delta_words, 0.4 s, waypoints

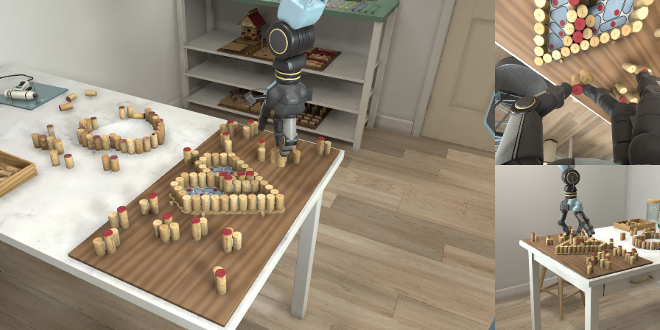R 103 574 995, 0 100 3, -20 -3 98, 17, tips 0 -22 175, 30 103 173, 0 19 178, -30 106 172. Camera 722, 1 54 84, 100 -2 0

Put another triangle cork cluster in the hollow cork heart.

R left 36 near 22 ccw 38 close 14t500505498i500496502m500492498r500496502
